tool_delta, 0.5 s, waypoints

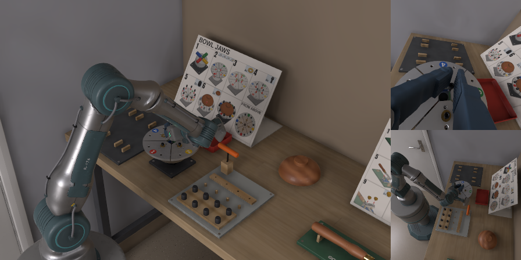R -87 1058 1481, -41 47 78, 89 0 46, 8. Base. Camera 1202, 0 59 81, 100 1 0

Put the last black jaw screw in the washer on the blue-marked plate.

R513482542500500499492 B500500500
